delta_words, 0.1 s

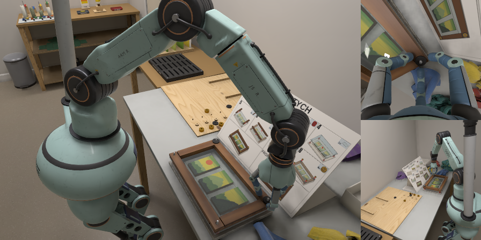R 250 607 452, 0 100 0, 77 0 -64, 37, tips 0 -27 146, 22 13 147, -23 14 147. Base. Camera 1478, 0 59 81, 100 1 0

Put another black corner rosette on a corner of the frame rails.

R up 13 close 1t500501500i500500500m500499500 B500500500
